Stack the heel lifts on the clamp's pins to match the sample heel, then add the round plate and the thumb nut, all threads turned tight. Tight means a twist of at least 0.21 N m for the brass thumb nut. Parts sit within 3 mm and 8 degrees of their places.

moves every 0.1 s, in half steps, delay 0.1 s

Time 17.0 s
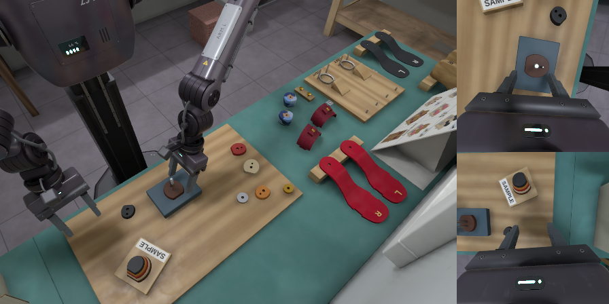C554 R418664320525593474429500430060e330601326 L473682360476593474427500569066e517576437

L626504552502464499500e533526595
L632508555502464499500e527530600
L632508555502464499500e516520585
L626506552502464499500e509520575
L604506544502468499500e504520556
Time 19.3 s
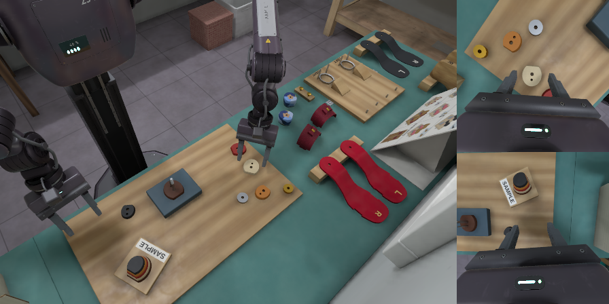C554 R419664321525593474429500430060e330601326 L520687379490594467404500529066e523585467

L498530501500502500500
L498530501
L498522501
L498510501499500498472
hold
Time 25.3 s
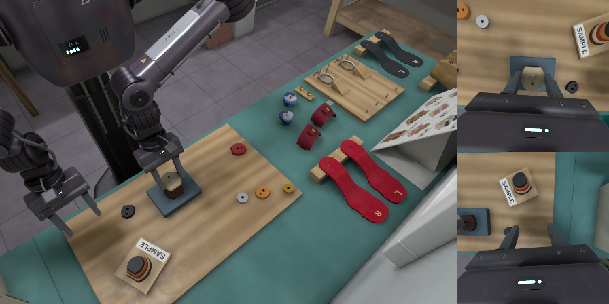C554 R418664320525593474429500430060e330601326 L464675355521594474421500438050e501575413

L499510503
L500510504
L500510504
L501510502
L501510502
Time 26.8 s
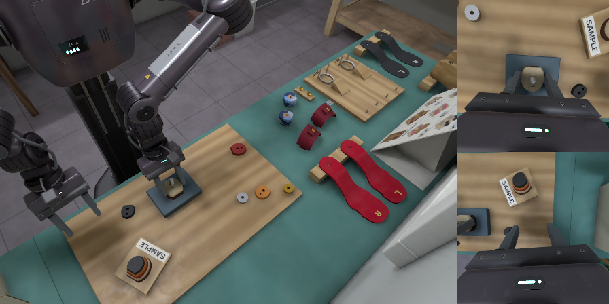C554 R418664320525593474429500430060e330601326 L464685355521594474421500438050e500581411

hold
hold
hold
hold
L499498503500500500512
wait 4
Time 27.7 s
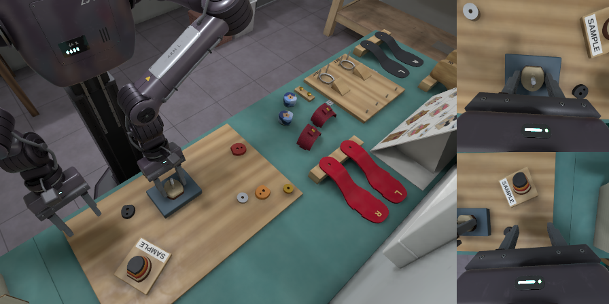C554 R418664321525593474429500430060e330601326 L464685355521594474421500438062e500581411

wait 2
L501492502
L502482504
L500458504e501472506
L503434505e504458514
L513422514500508500500e517450532
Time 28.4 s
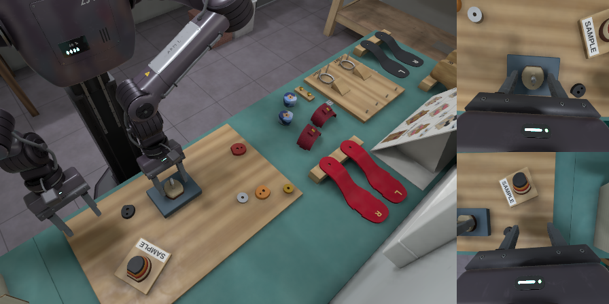C554 R419664320525593474429500430060e330601326 L464677355521594473421500438062e501575413

L526424528500520500506
L551446547503536501500
L575474566503550501500
L594504582501558502500
L601526592501562502500
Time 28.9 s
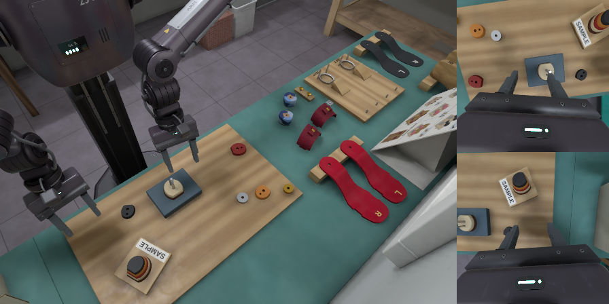C554 R419664320525593474429500430060e330601326 L477665367512594469406500466063e517568442

L600542595502564499500e535530665
L595548590502564499500
L587550583502560499500e503554624
L581552575502556499500e496568595
L560548558502542499500e494552558
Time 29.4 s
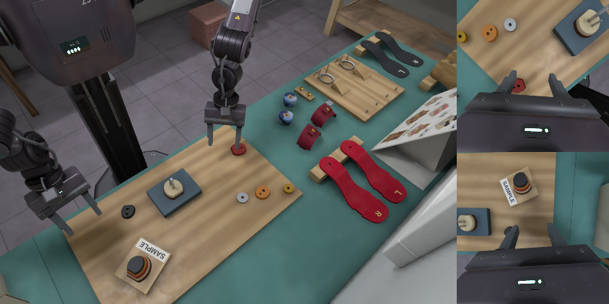C554 R419664321525593474429500430060e330601326 L506679392491595470404500527068e521581480

L538536538502528499500e497530526
L517520518501514497500e499512503
L504508505e502498495
L498502501500502500500e502496490
Le502500495
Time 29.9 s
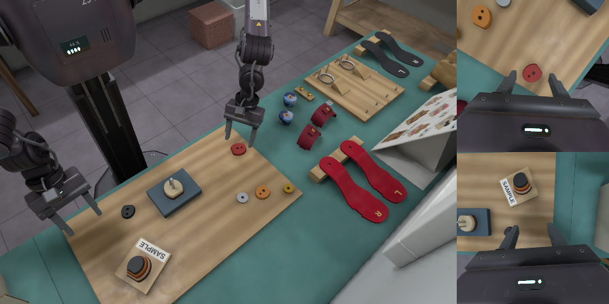C554 R419664321525593474429500430060e330601326 L511685397488595472408500540068e521585484

hold
hold
hold
hold
L495498498
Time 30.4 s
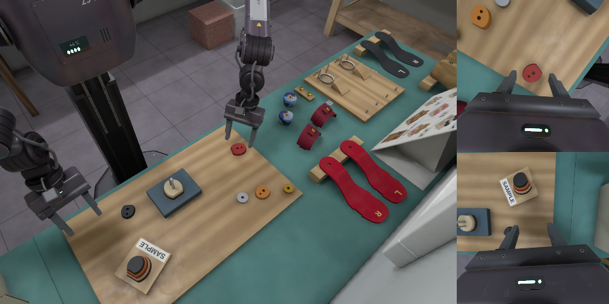C554 R419664321525593474429500430060e330601326 L511685397487595472408500540068e521585484

hold
hold
hold
L498502501
L498506501
L497516499500498500500
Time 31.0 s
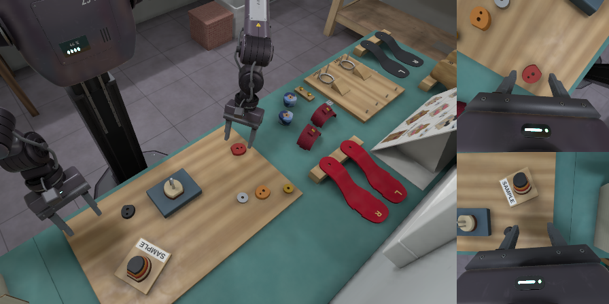C554 R419664321525593474429500430060e330601326 L511685397487595472408500540068e521585483

L497528499e504520489
L497532499
L498530501
L500518500
L499510503499500498472
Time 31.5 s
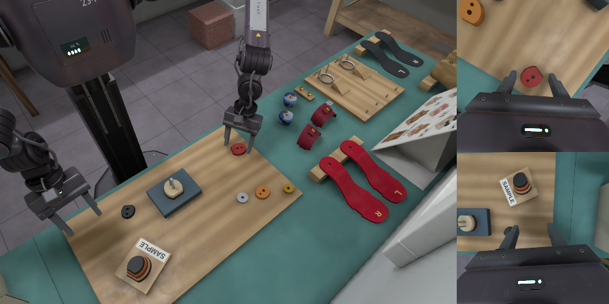C554 R419664321525593474429500430060e330602326 L510693396488595472408500540068e521589481

hold
hold
hold
hold
hold
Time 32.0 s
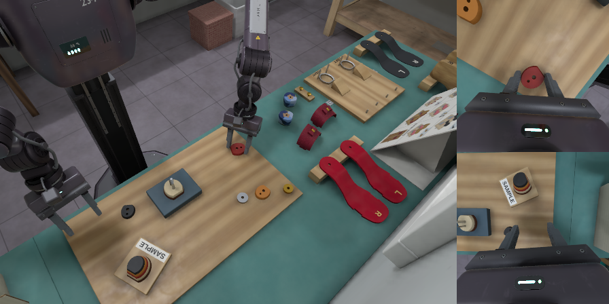C554 R419664321525593474429500430060e330602326 L510693396488595471408501540050e521589481

hold
L498492501
L498480501
L495454498500496500500
L491428495500490500500
L482412484500474500500
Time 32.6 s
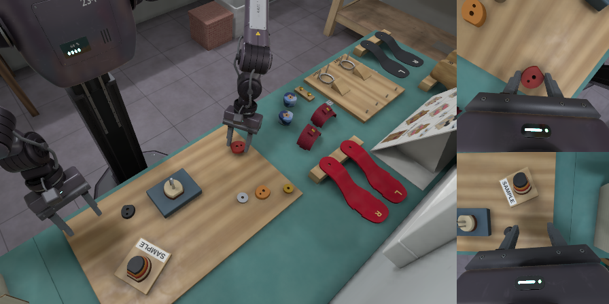C554 R419664321525593474429500430060e330602326 L510686396489595471407501537050e521587484

L466408470501458502500
L451422457500442500500
L442442448502430499500e515470418
L438468443500424500500e512470384
L435486442500424500500e503474364
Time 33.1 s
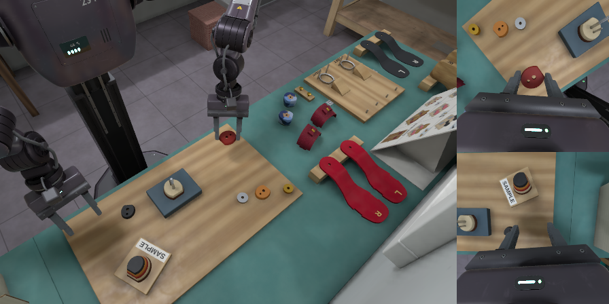C554 R419664321525593474429500430060e330601326 L497666383506595470402501481050e523580469

L434498445500424500500e489486349
L434498445500422500500e467472339
L432498448498422501500e441450340
L432496450499424498500e414434348
L432498450500424500500e392434363
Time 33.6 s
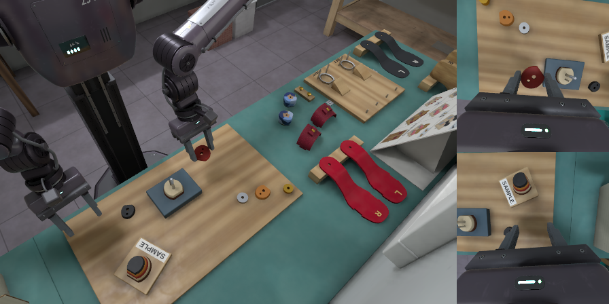C554 R419664321525593474429500430060e330601326 L481666369523595480433500426050e510569427

L432500450498424501500e382444385
L442500456498430501500e388462411
L451500466500440500500e408484435
L466506479498456501500e445508457
L482512489498474501500
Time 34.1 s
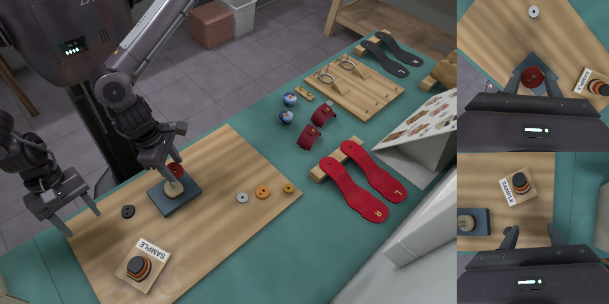C554 R418664320525593474429500430060e330601326 L465667357531595499494501400050e484561405

L492510497498488501500
L498504501
hold
hold
L500500504
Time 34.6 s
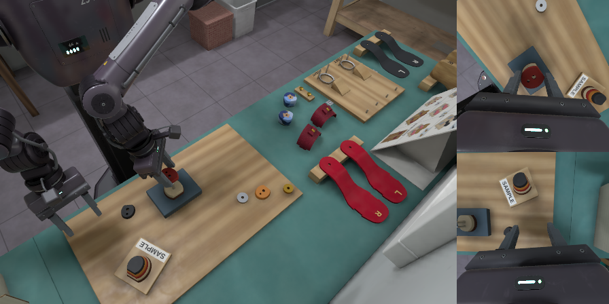C554 R419664321525593474429500430060e330601326 L464668356531595500499500400050e483563403

L500500504
hold
hold
L502498504
L503498505
hold
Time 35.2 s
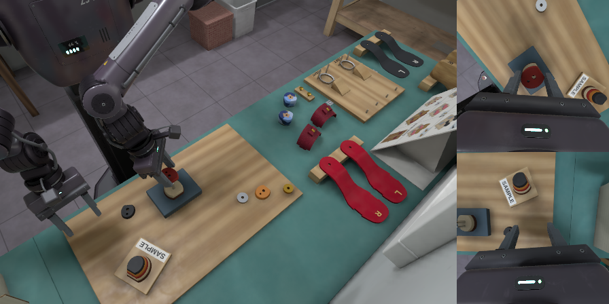C554 R418664321525593474429500430060e330601326 L464668356531595500499500400050e484563403

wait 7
L502500504
L502504504
L502506504500502500500
L501508502
L501510502
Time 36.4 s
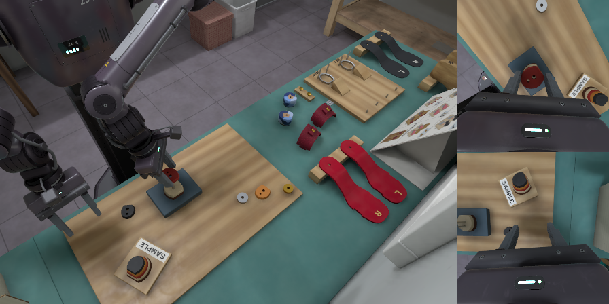C554 R418664320525593474429500430060e330601326 L464670356531595500498500400050e484563403

L501510502
L502510504
L500510504
L500510504
L501510502
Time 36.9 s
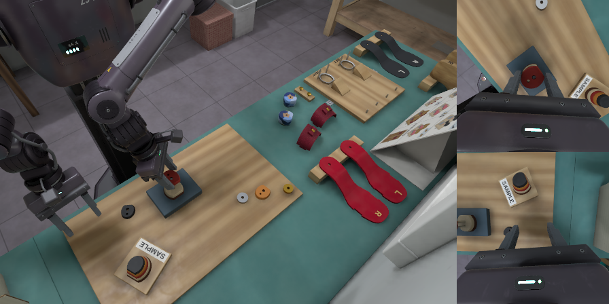C554 R418664321525593474429500430060e330601326 L464673356531595499498500400050e484565402

L501510502
L499508503
L500508504
L502510504
L501510502
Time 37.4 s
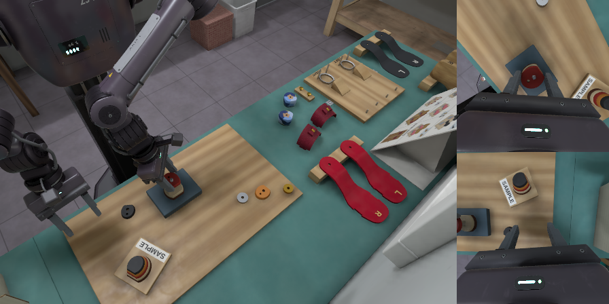C554 R418664320525593474429500430060e330601326 L464676356531595500498500400050e483567401

L499510503
L500510504
L500510504
L499510503
L499510503
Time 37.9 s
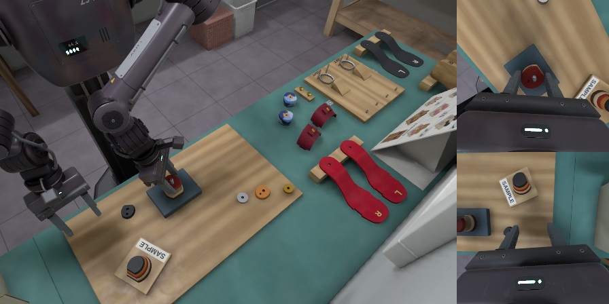C554 R418664321525593474429500430060e330601326 L464679356531595499498500400050e483570401

L501510502
L501510502
L501510502
L500510504
L500508504
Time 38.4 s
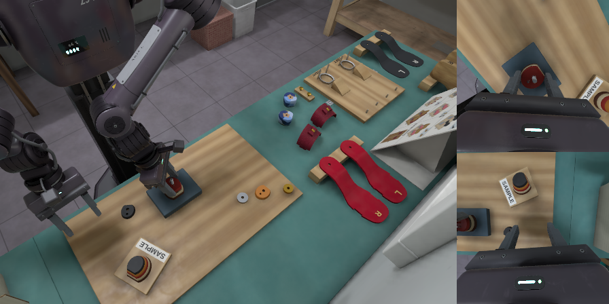C554 R418664320525593474429500430060e330601326 L464682356531595499498500400050e483572400

L500506504
hold
hold
L501502502500500500512
hold
hold
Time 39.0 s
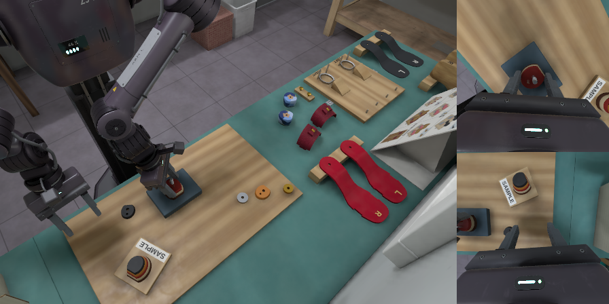C554 R418664321525593474429500430060e330601326 L464683356531595500498500400050e482572399

hold
hold
hold
L500496504
hold
